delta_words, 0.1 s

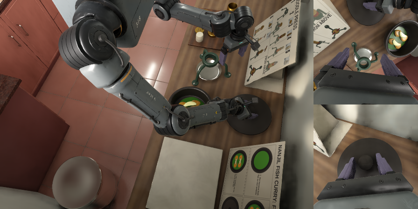R 342 1064 460, 68 70 21, 30 0 -95, 60. L 244 878 643, -3 99 -11, -89 -8 -46, 94. Base. Camera 1120, -10 90 43, 99 11 0

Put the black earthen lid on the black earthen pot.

R right 1 close 32 L right 0 B500500500
